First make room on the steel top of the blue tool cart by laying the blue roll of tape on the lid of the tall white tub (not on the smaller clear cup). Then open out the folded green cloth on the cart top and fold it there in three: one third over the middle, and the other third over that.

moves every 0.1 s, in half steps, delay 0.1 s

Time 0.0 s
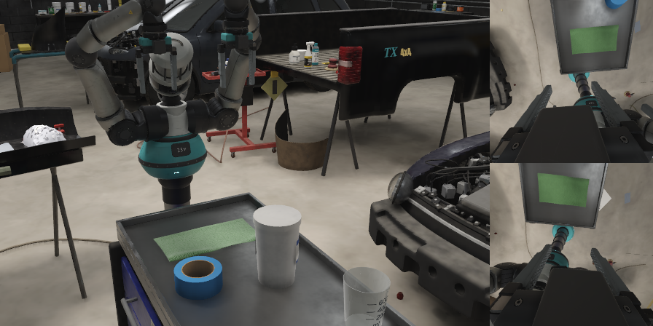C521 R437578601501600500411501454080e380552616 L492575610499600500411499454080e498550667

hold
R503508490498500499500
R506522473494500498496e493514475
R512538449491500495500e490528453
R516552430488500492497e486534450
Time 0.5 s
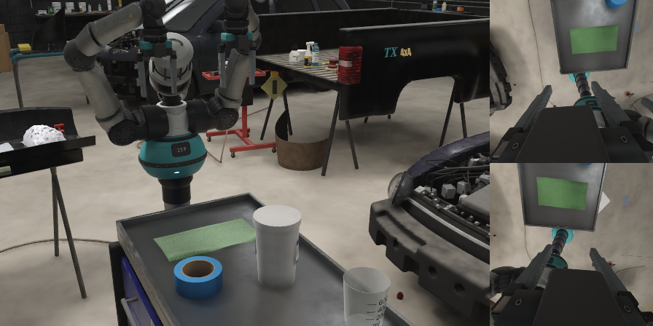C521 R438583595503600496411501454076e379555611 L492575610499600499411499454080e498550667

R518560422484500491500
R521562421482500492497
R521562419483500493500
R520564416484500491497
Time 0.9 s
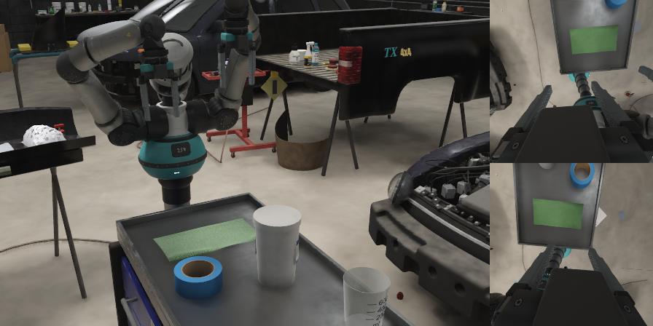C521 R443596577509598484411500454070e377561602 L492575610499600499411499454080e498550667

R520564416482500490500e489526474
R519562418482500490497e493522477
R519562420484500491500
R519562418483500493497
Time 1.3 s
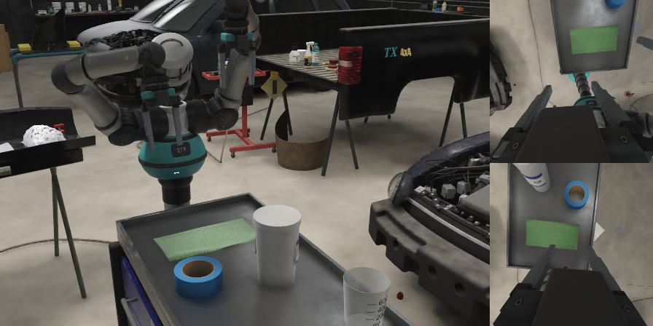C521 R447610559515595472411501454064e375567596 L492575610499600499411499454080e498550667

R520564416482500492500
R522562417482500490497
R519562418482502490500e508526475
R519560418482502490497e511524478
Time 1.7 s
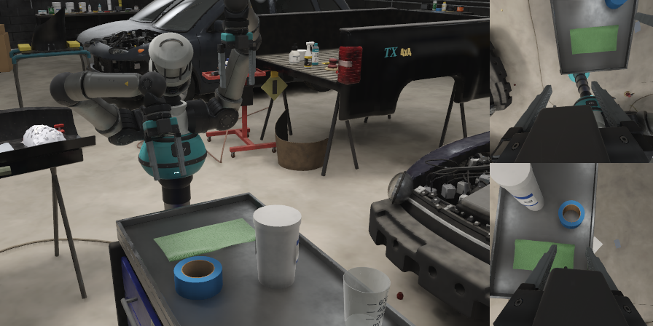C521 R451625541521589460411500455058e376574589 L492575610499600499411499454080e498550667

R521560419484500491500e513534473
R519562418483500493497e513550464
R520562416482500492500
R520560416482500490497
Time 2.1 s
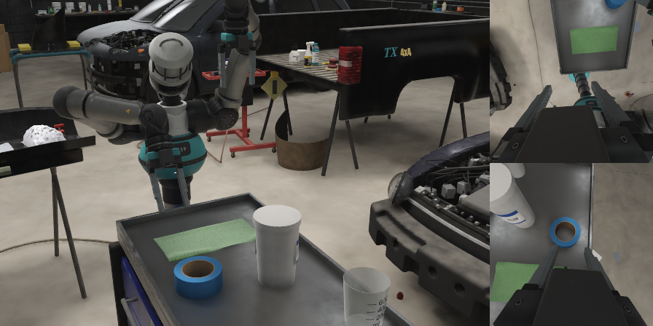C521 R456639523526582449411500454052e380584582 L492575610499600499411499454080e498550667

R519558420482500490500
R520556424484500491500
R518546436485502493500e524548478
R511532453489502495500
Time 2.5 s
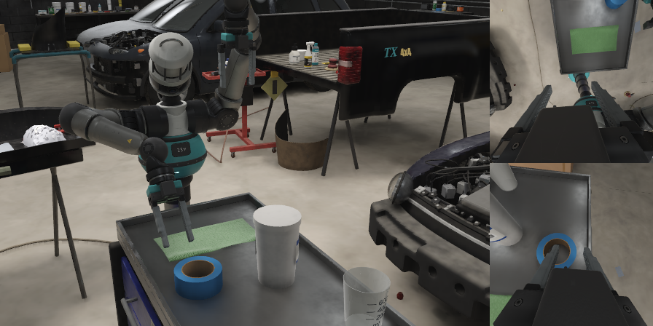C521 R460651507530574440411500454049e385594577 L492575610499600499411499454080e498550667

R506518473
hold
R503500499498500499500
R500498500
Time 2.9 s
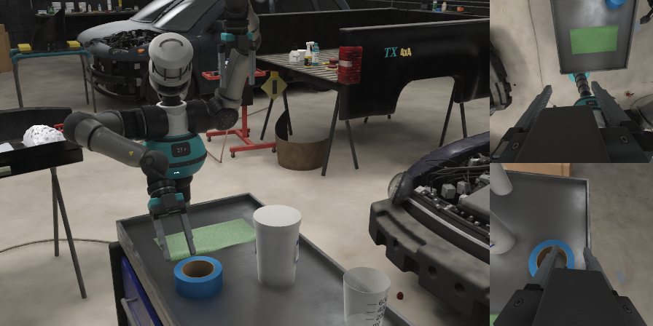C521 R461653503531572438411500454049e386596576 L492575610499600499411499454080e498550667

hold
R498500499500500500497
R500510500
R497526501
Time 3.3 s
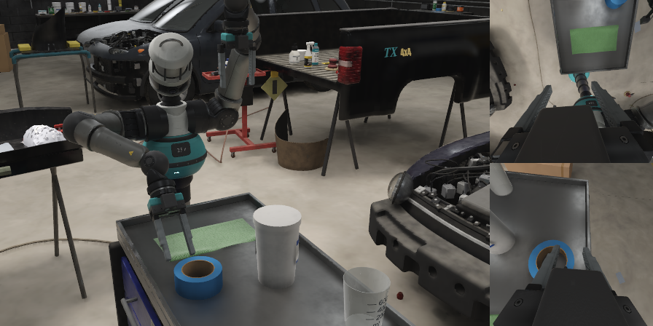C521 R460654503532572438411500454046e386597576 L492575610499600499411499454080e498550667

R495542503
R494554505
R497554503
R497548501
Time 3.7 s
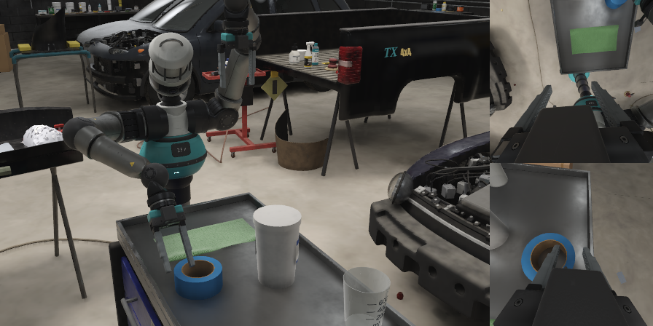C521 R460665504532572438411500454046e386602575 L492575610499600499411499454080e498550667

R500540500e508514496
R500534500e507508498
R495534503502500501460
R493532502503500503460
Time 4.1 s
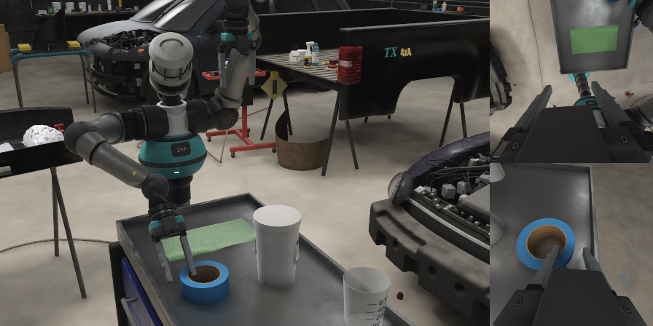C521 R461669504534570438411502454042e387604574 L492575610499600499411499454080e499550667

R489528503503502505460
R491524501503500505467
hold
R491518501
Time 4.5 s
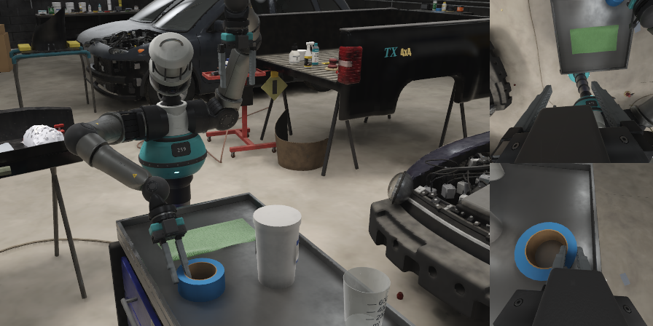C521 R460670504533571438411501454019e387604574 L492575610499600499411499454080e499550667

hold
hold
R493498502
R495472503
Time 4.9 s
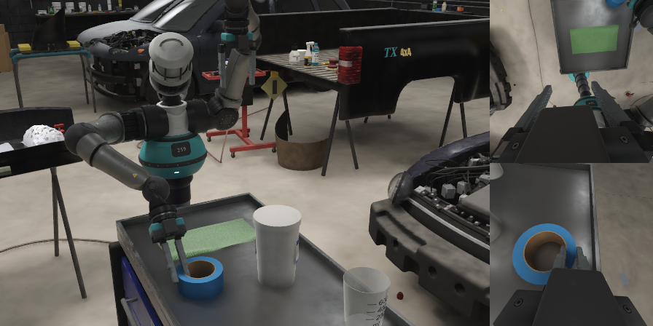C521 R460670504532572438411500454017e387604574 L492575610499600499411499454080e498550667

R504434499
R513408504
R515398505e505454512
R516396503e510452514
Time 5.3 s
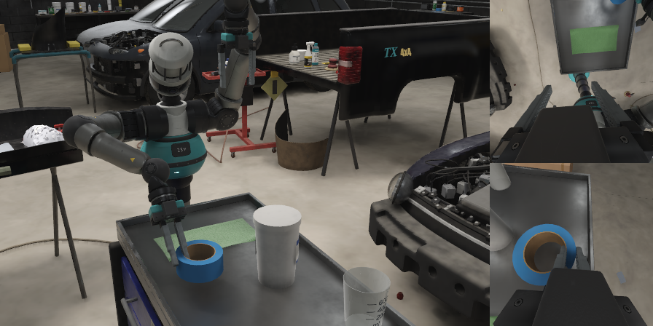C521 R461653504532572438411500454017e386596576 L492575610499600499411499454080e498550667

R518398503e513458512
R522400505e520464510
R533404508e532466510
R547412511e547468511
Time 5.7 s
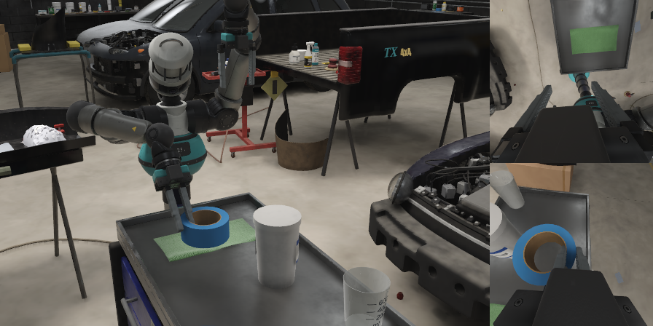C521 R467631505532572438411500454017e391588579 L492575610499600500411499454080e498550667

R565430514e565474512
R580448519e580484512
R591472522e591496512
R598490522e595504517
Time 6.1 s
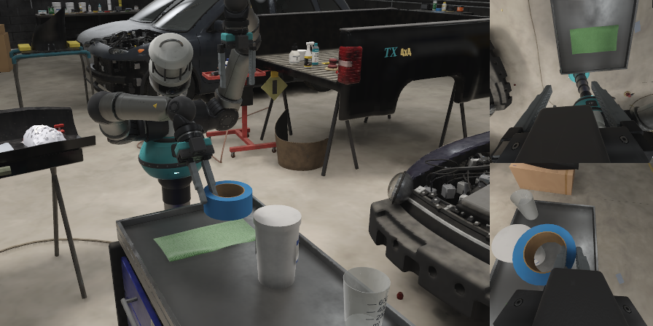C521 R483619509531572438411500455017e408584582 L492575610499600499411499454080e498550667

R596502522e595514519
R586504521e590520522
R566504517501500498500e573520523
R544504512
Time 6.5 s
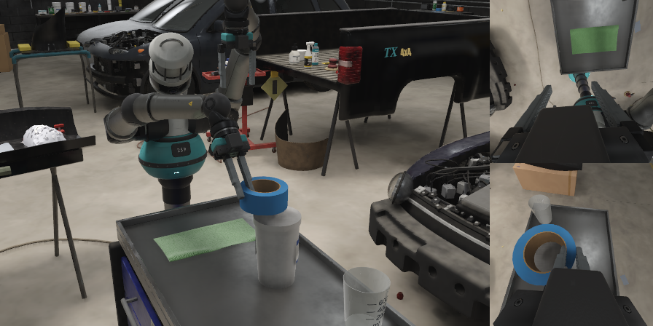C521 R502620513531572438411500455017e428588587 L492575610499600500411499454080e498550667

R522500505
hold
R498498499
hold
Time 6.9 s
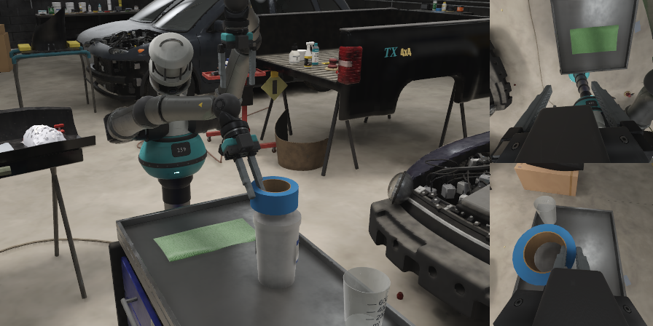C521 R505620514532572438411500455017e431589588 L492575610499600500411499454080e498550667

R500500500
R504508495
R505516491
R507518492
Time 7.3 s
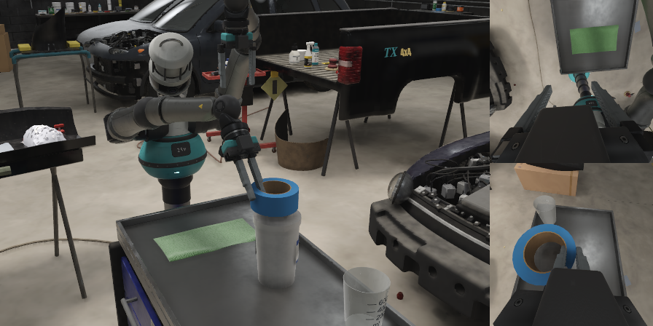C521 R505622513532572438411500455017e432591588 L492575610499600499411499454080e498550667

R506516495
R503512499
R498512499
R498508499
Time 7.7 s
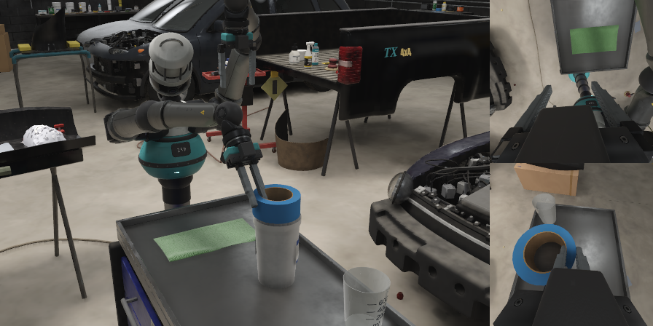C521 R506626512532572438411500455017e432592588 L492575610499600499411499454080e498550667

hold
hold
R500502500502500501514
hold
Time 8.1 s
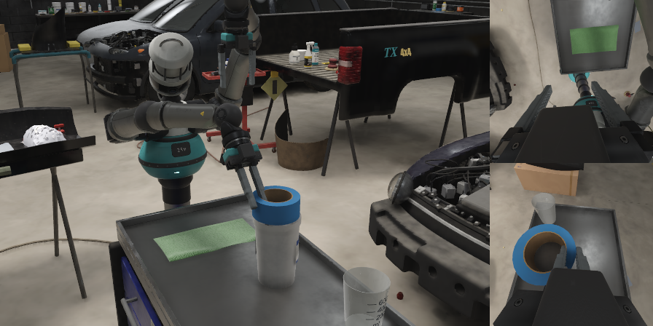C521 R506626512532572438411500455018e432593588 L492575610499600499411499454080e498550667

R500502500500500500500
hold
R500498500500500500513
hold
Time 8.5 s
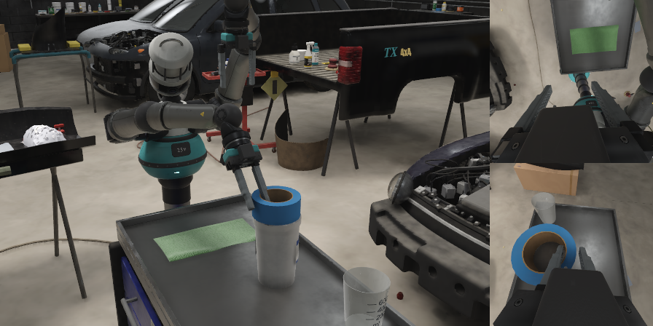C521 R506626512532572438411500455040e433593588 L492575610499600499411499454080e498550667

hold
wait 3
R499498502
R496480505
R493460510
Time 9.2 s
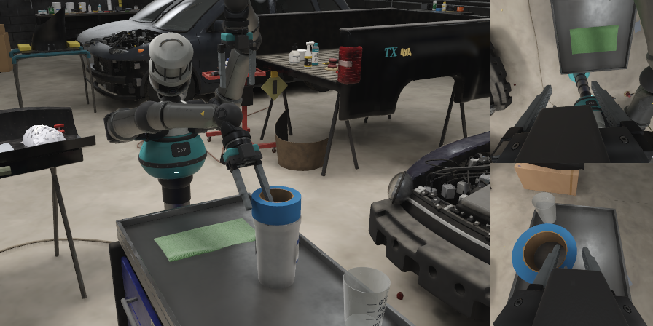C521 R506624513532572438411500455044e432592588 L492575610499600500411499454080e498550667

R483448522501496503500
R471446531501490504500 L500502500
R455464536504482508500e428454488 L499514497500508500500
R443488543507474513500e413462483 L497528495500516500494e531512501
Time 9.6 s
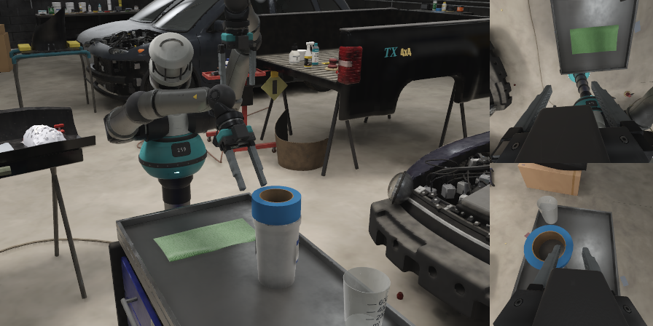C521 R500614519534574442415498448044e422583587 L492576609499600499410499456080e499551668

R437500547506468514500e405474483 L500544494499522502500e551522499
R437502547506468514500 L501556490497528501494e557528499
R436504549506468514500 L500562492497534501500
R436506549506468514500 L499564491499534502496
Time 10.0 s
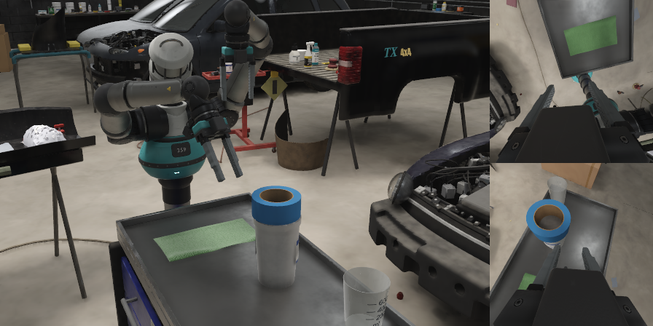C521 R486614529538580453430492429044e402579584 L492588608498600498403498476069e510556667

R438514545508468515500 L499566491499534504500
R440520544507468517500 L499566489499534504496
R447526542507468517500 L501566490497534501500e528522496
R452530539506470514497 L501566490497534501495e526520496
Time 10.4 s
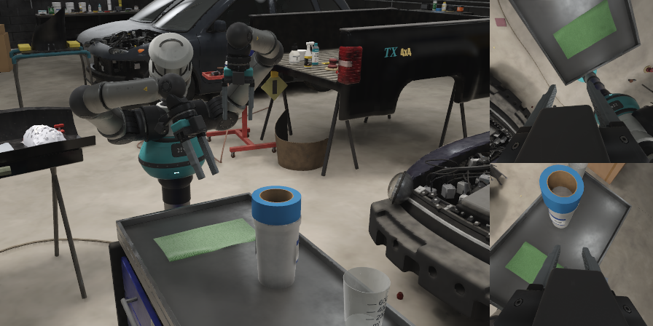C521 R473618539538586466451488414044e388581582 L492603605497600498400497502061e518561667

R453538536506470514500 L499564491499534502500e528524492
R456542534508468515500 L499564489499534502496e526526489
R460546534508468515500 L501566490499534504500e524528491
R461550532506470514496 L500566492497534503495
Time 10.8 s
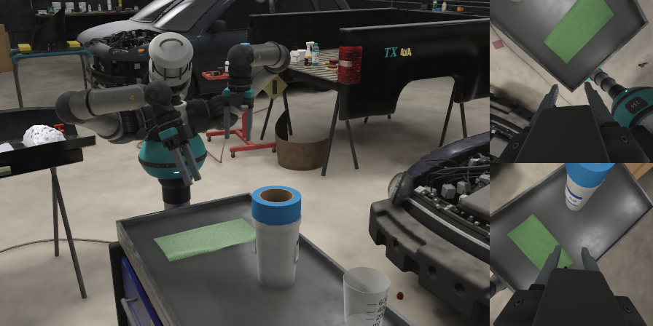C521 R463627547535591479474488404041e379585582 L492617603494600498404495528052e524567664

R461552532506470514500 L500564492497534501500
R461552532506468514500e477516499 L499564489497534501496
R459552531506468514500 L499564489499534502500
R461550532506470514496 L499564489499534502496
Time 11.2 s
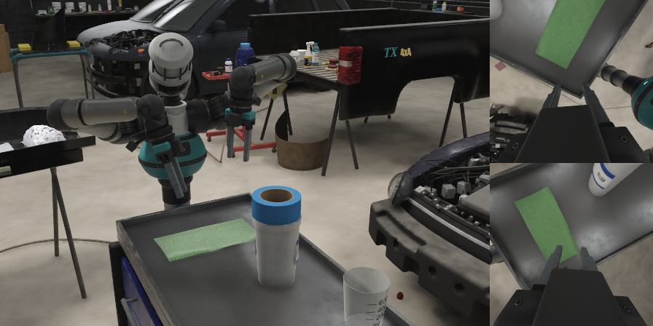C521 R454639554529595491499491400037e373590581 L492632601493600499415495552043e528574661

R459552531507470517500 L499564489497534501500e514528483
R459552531507468517500 L499566491497534503495e511528485
R459552531506468514500 L499566491497532503500
R459552531506470514496 L500564492497532501496
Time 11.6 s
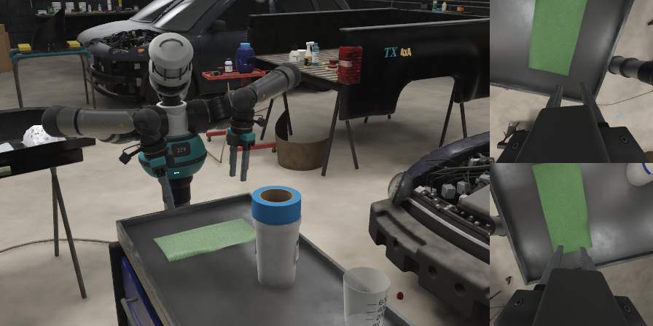C521 R445650562518598501523497403033e369595581 L492647598491600499431494572034e531581657

R462550528506470514500 L500562492497534501500
R463552526506470514500 L500564492497532501500
R470556522505476512500e494514498 L500566492499526502500e504528480
R478558518504482508500 L500564494499518502500
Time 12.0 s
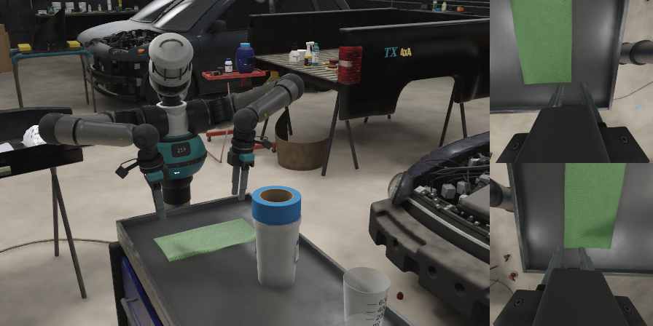C521 R437662568507599508544504410029e368599580 L492661597490599500450494586030e533588652

R486552510 L499554496
R492542504499498502500 L498542499500502500497
R498522499 L499522502500500500497
R500508500
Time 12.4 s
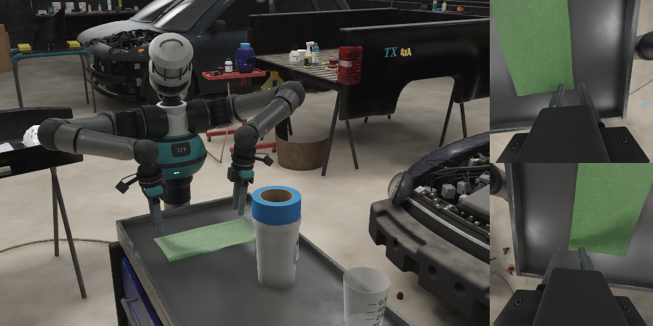C521 R435671569505600508547505412029e367602580 L492670596490599501453494588027e534593650

L500500500
hold
hold
hold
R504510501 L500512500
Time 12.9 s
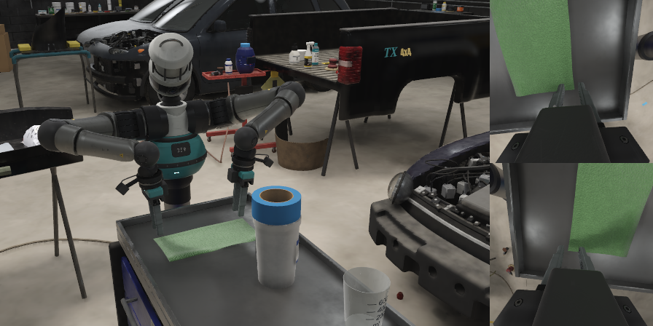C521 R435671569505600508547505412029e367602580 L492671596489599500453495588027e534593650

R507522504 L500524500
R505526504 L500524500
R502522501 L500520500
R500518500 L499518502
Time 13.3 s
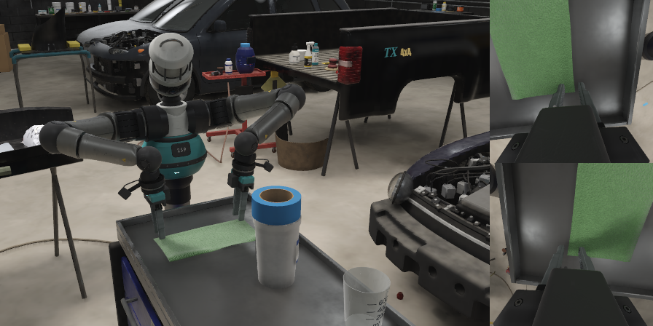C521 R436676569505600508547505412029e368604579 L492675596490599501453495588027e534595649

R500516500 L500514500
L500508500
hold
R500508500 L500508500
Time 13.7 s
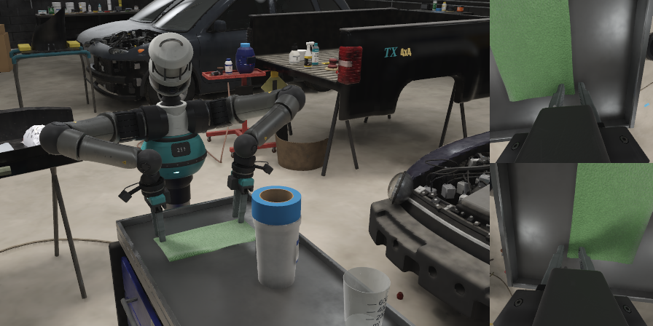C521 R436677569506600508547504412029e368605579 L492676596490599500453495588027e534596649

hold
R497506503 L499508502
R491504516 L493506517
R484504531 L484502531e505490512
R477502539 L478502543e504486514
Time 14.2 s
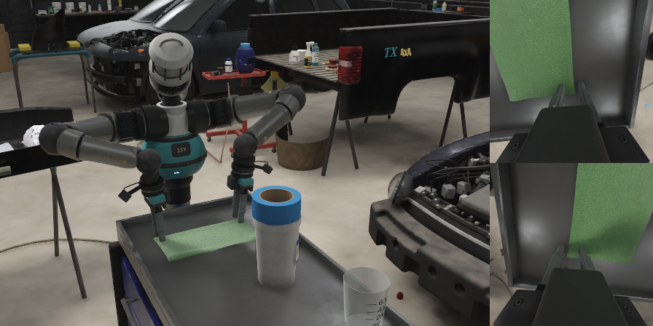C521 R435677571506600507547504412029e366605580 L491676598490599500453496588027e534594650

R474502542 L478502543
R477504539 L481502540
R484504533502500501495e484494510 L485502533502500501495
Re494494505
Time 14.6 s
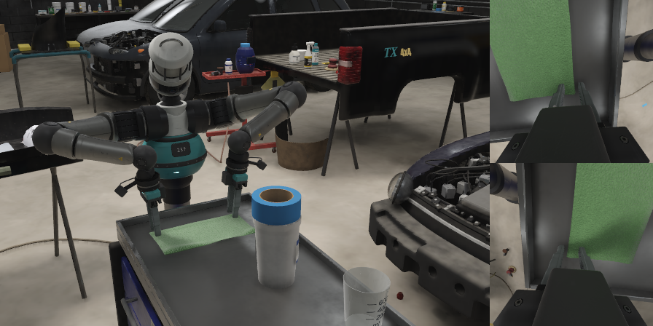C521 R431677580506600508547504412029e361605582 L486676606490599500453495588027e535593653

R497504501504500501495 L500502500502500501495
R502504494505500504500 L504502493504500501495
R502502492505500504495 L505502491505500504495
R505504491509500505500 L505502491509500505495
